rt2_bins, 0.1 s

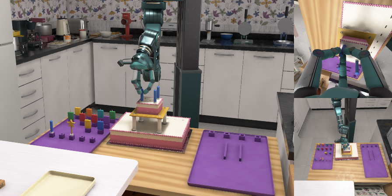R 193 506 238, 1 22 -98, -70 -70 -16, 8, tips 0 -15 151, 8 5 150, -11 6 151. Base. Camera 347 1959 653, -11 -95 -29, -99 12 1

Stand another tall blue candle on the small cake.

0 128 128 128 128 128 128 238 128 127 128 129 129 128 128 128 128 128 128 128
